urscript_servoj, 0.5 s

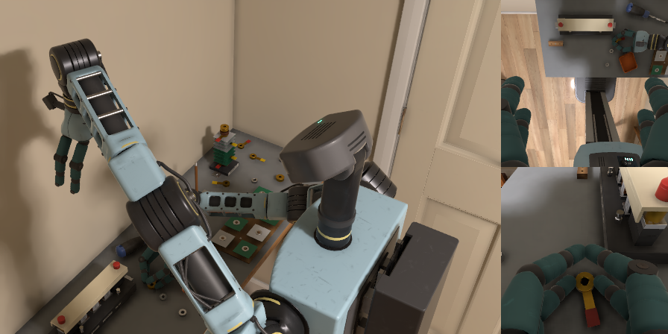R joints 36 21 -41 64 97 -69 5, 517 -24 28, -4 86 -50, 100 4 0, 0, tips 19 -6 131, 19 7 131, -19 17 131, -19 -17 131. L joints 144 2 -138 39 -26 111 -65, 505 119 514, 0 0 -100, 0 -100 0, 112, tips 19 66 131, 19 -66 131, -19 -66 131, -19 66 131. Torso joints 705. Base. Camera -214 786 1302, 38 -67 -64, -86 -51 3
servoj([0.6239, 0.3655, -0.7087, 1.1195, 1.6923, -1.2085, 0.0937]) # right
rq_move(255) # right
set_thumb([0.019, -0.006, 0.131]) # right
set_index([0.019, 0.007, 0.131]) # right
set_middle([-0.019, 0.017, 0.131]) # right
set_ring([-0.019, -0.017, 0.131]) # right
servoj([2.5132, 0.0302, -2.4130, 0.6853, -0.4554, 1.9361, -1.1310]) # left
rq_move(0) # left
set_thumb([0.019, 0.066, 0.131]) # left
set_index([0.019, -0.066, 0.131]) # left
set_middle([-0.019, -0.066, 0.131]) # left
set_ring([-0.019, 0.066, 0.131]) # left
set_torso([0.705])
set_base([0.000, 0.000, 0.0000])

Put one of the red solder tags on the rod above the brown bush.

servoj([0.4985, 0.5018, -0.6695, 1.4597, 1.5746, -0.9803, 0.4438]) # right
set_thumb([0.019, -0.003, 0.130]) # right
set_index([0.019, 0.003, 0.129]) # right
set_middle([-0.019, 0.010, 0.129]) # right
set_ring([-0.019, -0.010, 0.129]) # right
servoj([2.5170, 0.0316, -2.4124, 0.6902, -0.4547, 1.9352, -1.1291]) # left
set_base([0.000, 0.000, 0.0002])
